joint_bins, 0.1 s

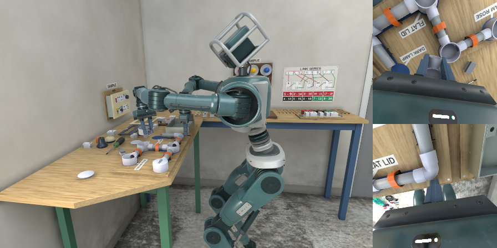R joints 99 30 -101 123 -87 80 -89, 334 -73 892, 0 -1 -100, 2 -100 1, 0. L joints 96 13 -94 69 -79 103 18, 500 70 943, -19 14 -97, 62 79 0, 29. Torso joints 338. Base. Camera 59 1099 1277, 22 -94 -26, -98 -21 -4

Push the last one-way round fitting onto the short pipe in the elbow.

127 127 127 128 126 127 129 0 127 116 129 116 132 126 152 1 128 128 128 128
